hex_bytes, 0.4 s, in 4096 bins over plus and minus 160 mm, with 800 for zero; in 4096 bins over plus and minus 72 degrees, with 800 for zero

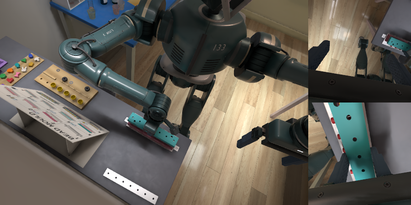R 86 703 270, 0 100 0, -48 0 -88, 41. L 337 414 109, 1 100 0, -94 1 35, 110. Base. Camera 773, 11 86 49, 99 -13 0

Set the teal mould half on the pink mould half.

8117FB838800800800B2A800800800800800800000800800800
